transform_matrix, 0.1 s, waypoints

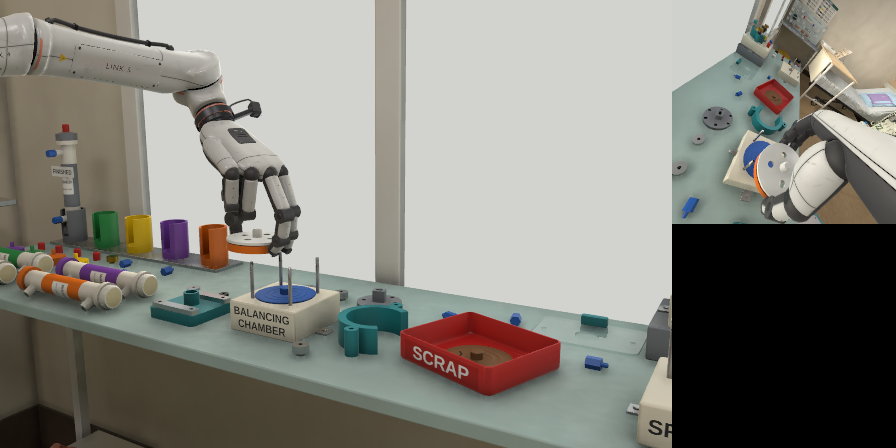R 538 -311 145, 0 1 -100, -35 -94 -1, 92, tips 21 8 177, 34 121 178, 9 121 178, -14 60 80, -31 60 72. Camera -392 -882 375, 89 41 -19, 42 -91 -1
matrix: 0.937 -0.350 -0.004 0.538 -0.349 -0.937 0.015 -0.311 -0.009 -0.012 -1.000 0.145; gripper: 0.092; thumb: 0.021 0.008 0.177; index: 0.034 0.121 0.178; middle: 0.009 0.121 0.178; ring: -0.014 0.060 0.080; little: -0.031 0.060 0.072

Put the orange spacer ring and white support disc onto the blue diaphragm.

matrix: 0.921 -0.390 0.003 0.542 -0.390 -0.921 0.001 -0.357 0.002 -0.002 -1.000 0.136; gripper: 0.078; thumb: 0.022 0.022 0.177; index: 0.033 0.113 0.178; middle: 0.009 0.115 0.177; ring: -0.015 0.060 0.080
